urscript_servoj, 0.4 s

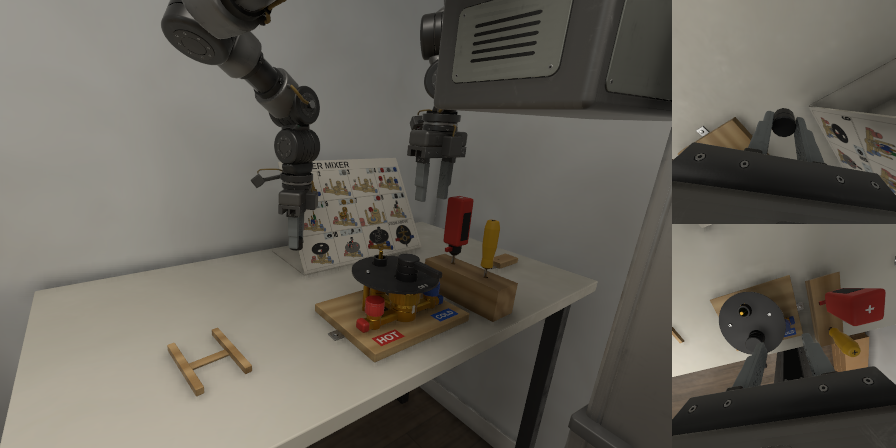R joints 98 -6 -111 127 -68 -7 38, 311 -20 247, 0 0 -100, 4 -100 0, 50. L joints 82 22 -117 91 -60 -8 29, 505 186 115, 1 0 -100, 77 -64 1, 29. Torso joints 917. Base. Camera -203 495 386, 83 -48 -29, -49 -87 4
servoj([1.7079, -0.1059, -1.9330, 2.2247, -1.1872, -0.1176, 0.6677]) # right
rq_move(139) # right
servoj([1.4330, 0.3763, -2.0433, 1.5896, -1.0435, -0.1452, 0.5131]) # left
rq_move(187) # left
set_torso([0.917])
set_base([0.000, 0.000, 0.0000])

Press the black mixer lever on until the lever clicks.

servoj([1.7334, 0.1996, -1.9891, 2.2966, -1.1752, -0.1283, 0.4224]) # right
servoj([1.4957, 0.2933, -1.9937, 1.9211, -1.1703, -0.2178, 0.9046]) # left
rq_move(209) # left
set_torso([0.918])
set_base([0.000, 0.000, -0.0002])
